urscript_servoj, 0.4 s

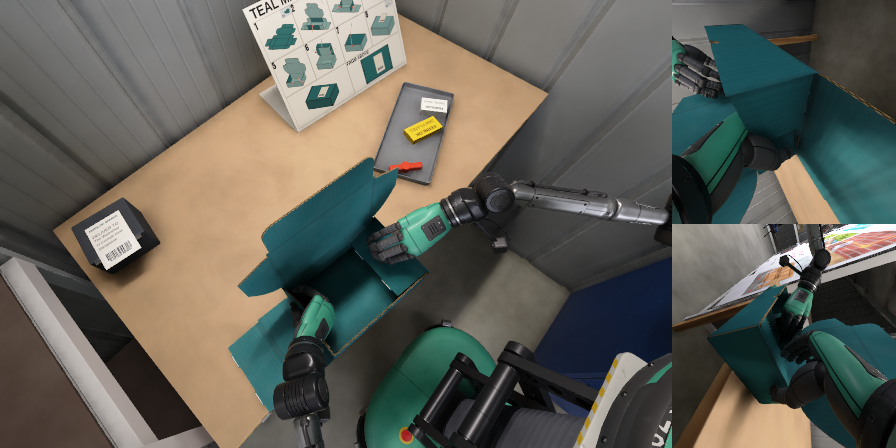R joints 4 42 -24 114 71 -42 -79, 438 -108 867, 56 17 -81, 1 98 21, 49, tips 15 19 124, 21 83 125, 4 83 125, -12 87 121, -28 89 109. L joints 14 35 -34 101 54 -38 -99, 506 106 823, 80 -2 -60, 17 96 20, 0, tips 15 -41 124, 19 -55 125, 5 -51 125, -12 -47 121, -28 -50 109. Torso joints 317. Base. Camera 350 154 1504, 29 -32 -90, -76 -66 -1
servoj([0.0621, 0.7377, -0.4141, 1.9884, 1.2345, -0.7294, -1.3715]) # right
rq_move(124) # right
set_thumb([0.015, 0.019, 0.124]) # right
set_index([0.021, 0.083, 0.125]) # right
set_middle([0.004, 0.083, 0.125]) # right
set_ring([-0.012, 0.087, 0.121]) # right
set_little([-0.028, 0.089, 0.109]) # right
servoj([0.2448, 0.6180, -0.6000, 1.7581, 0.9394, -0.6644, -1.7239]) # left
rq_move(255) # left
set_thumb([0.015, -0.041, 0.124]) # left
set_index([0.019, -0.055, 0.125]) # left
set_middle([0.005, -0.051, 0.125]) # left
set_ring([-0.012, -0.047, 0.121]) # left
set_little([-0.028, -0.050, 0.109]) # left
set_torso([0.317])
set_base([0.000, 0.000, 0.0000])

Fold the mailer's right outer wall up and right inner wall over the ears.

servoj([0.0500, 0.7053, -0.4516, 2.0126, 0.9451, -0.7493, -1.1817]) # right
rq_move(145) # right
set_thumb([0.015, 0.024, 0.123]) # right
set_index([0.021, 0.078, 0.125]) # right
set_middle([0.004, 0.081, 0.125]) # right
set_ring([-0.012, 0.079, 0.121]) # right
set_little([-0.028, 0.079, 0.109]) # right
servoj([0.2443, 0.6179, -0.6024, 1.7464, 0.9570, -0.6573, -1.7360]) # left
set_thumb([0.016, -0.072, 0.108]) # left
set_index([0.020, -0.036, 0.117]) # left
set_middle([0.005, -0.043, 0.121]) # left
set_ring([-0.011, -0.043, 0.119]) # left
set_base([0.000, 0.000, 0.0001])
